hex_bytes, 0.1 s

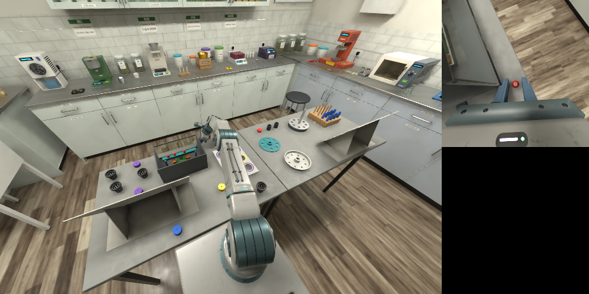R -168 756 792, -53 85 -5, -9 1 100, 27. Base. Camera 1623, 0 71 71, 100 0 0

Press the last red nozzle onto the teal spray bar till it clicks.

800800800800800800C1E800800800
